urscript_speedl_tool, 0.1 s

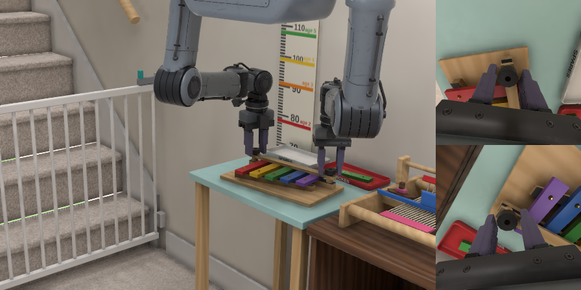R 310 556 1559, 0 100 0, -100 0 2, 38. L 119 557 1728, 1 100 0, 88 -1 48, 37. Base. Camera 622, 0 30 95, 100 -1 0

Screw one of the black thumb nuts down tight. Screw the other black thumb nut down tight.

speedl(in_tool([0.006, 0.001, -0.007, 0.01, 0.00, -0.11]), a=5) # right
rq_move(153) # right
speedl(in_tool([-0.009, 0.001, 0.002, 0.01, -0.01, -0.10]), a=5) # left
rq_move(154) # left
set_base([0.000, 0.000, 0.00])
